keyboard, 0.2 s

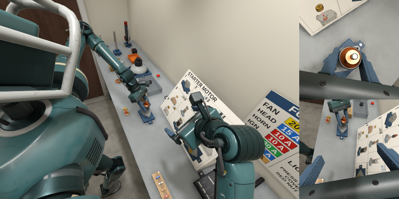R 118 360 262, -22 66 72, 76 -34 55, 110. L 0 589 517, 50 82 -28, -48 0 -88, 39. Base. Camera 673, 2 71 70, 100 -3 0

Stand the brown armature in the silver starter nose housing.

L> f4 x39
